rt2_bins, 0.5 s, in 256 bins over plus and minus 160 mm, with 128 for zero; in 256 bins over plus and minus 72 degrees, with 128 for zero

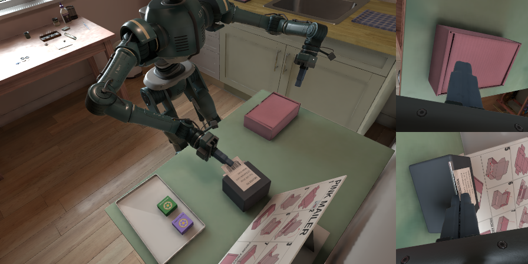R 580 -279 85, 96 11 -25, 25 -2 97, 0. L 550 200 144, 11 -49 -87, 1 -87 49, 0. Base. Camera 915 -695 783, -53 46 -71, 70 71 -7

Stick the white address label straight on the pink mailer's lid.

0 117 150 186 130 141 131 255 128 128 128 128 128 128 252 128 128 128
